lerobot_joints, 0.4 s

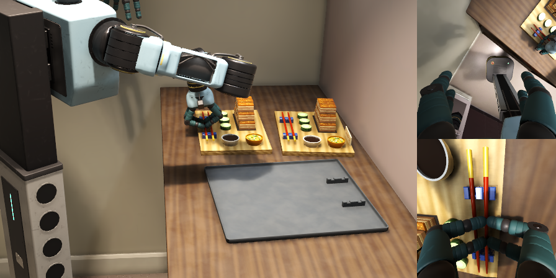R joints 71 33 -93 108 61 -86 -67, 431 -99 21, 14 -10 -98, -80 58 -17, 0, tips 19 -7 109, 19 8 109, -19 8 109, -19 -7 109. L joints 149 59 -117 121 -54 97 -32, 349 219 335, 0 0 -100, 0 -100 0, 112, tips 19 66 131, 19 -66 131, -19 -66 131, -19 66 131. Torso joints 732. Base. Camera -676 -1403 789, 59 69 -43, 76 -65 2
{"right_j1.pos": 70.7, "right_j2.pos": 33.1, "right_j3.pos": -92.8, "right_j4.pos": 107.8, "right_j5.pos": 61.0, "right_j6.pos": -86.4, "right_j7.pos": -66.5, "right_grip.pos": 0, "right_thumb_x.pos": 18.6, "right_thumb_y.pos": -7.2, "right_thumb_z.pos": 108.9, "right_index_x.pos": 18.6, "right_index_y.pos": 7.6, "right_index_z.pos": 108.8, "right_middle_x.pos": -18.6, "right_middle_y.pos": 7.7, "right_middle_z.pos": 108.9, "right_ring_x.pos": -18.6, "right_ring_y.pos": -6.9, "right_ring_z.pos": 109.0, "left_j1.pos": 148.5, "left_j2.pos": 59.3, "left_j3.pos": -117.1, "left_j4.pos": 121.5, "left_j5.pos": -53.7, "left_j6.pos": 97.2, "left_j7.pos": -32.4, "left_grip.pos": 100, "left_thumb_x.pos": 18.6, "left_thumb_y.pos": 66.1, "left_thumb_z.pos": 131.0, "left_index_x.pos": 18.6, "left_index_y.pos": -66.1, "left_index_z.pos": 131.0, "left_middle_x.pos": -18.6, "left_middle_y.pos": -66.1, "left_middle_z.pos": 131.0, "left_ring_x.pos": -18.6, "left_ring_y.pos": 66.2, "left_ring_z.pos": 131.0, "t1.pos": 732.3, "forward.pos": 0.0, "left.pos": 0.0, "turn_left.pos": 0.0}

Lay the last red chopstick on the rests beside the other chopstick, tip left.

{"right_j1.pos": 70.7, "right_j2.pos": 33.1, "right_j3.pos": -92.8, "right_j4.pos": 107.8, "right_j5.pos": 61.0, "right_j6.pos": -86.4, "right_j7.pos": -66.6, "right_grip.pos": 8, "right_thumb_x.pos": 18.6, "right_thumb_y.pos": -12.3, "right_thumb_z.pos": 109.0, "right_index_x.pos": 18.6, "right_index_y.pos": 12.9, "right_index_z.pos": 108.9, "right_middle_x.pos": -18.6, "right_middle_y.pos": 12.9, "right_middle_z.pos": 108.9, "right_ring_x.pos": -18.6, "right_ring_y.pos": -12.3, "right_ring_z.pos": 109.0, "left_j1.pos": 148.5, "left_j2.pos": 59.3, "left_j3.pos": -117.1, "left_j4.pos": 121.5, "left_j5.pos": -53.7, "left_j6.pos": 97.2, "left_j7.pos": -32.4, "left_grip.pos": 100, "left_thumb_x.pos": 18.6, "left_thumb_y.pos": 66.1, "left_thumb_z.pos": 131.0, "left_index_x.pos": 18.6, "left_index_y.pos": -66.1, "left_index_z.pos": 131.0, "left_middle_x.pos": -18.6, "left_middle_y.pos": -66.1, "left_middle_z.pos": 131.0, "left_ring_x.pos": -18.6, "left_ring_y.pos": 66.2, "left_ring_z.pos": 131.0, "t1.pos": 732.3, "forward.pos": 0.0, "left.pos": 0.1, "turn_left.pos": 0.0}
